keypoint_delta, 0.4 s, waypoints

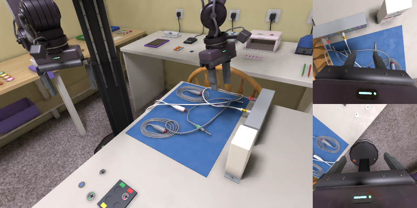R -279 253 466, 0 100 0, -98 0 -18, 110. L 182 306 509, 16 97 -17, -83 4 -55, 48. Base. Camera 1255, -6 59 81, 100 10 0

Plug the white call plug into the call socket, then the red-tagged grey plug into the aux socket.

R500500500 L577602555567481473518487481 B500500500
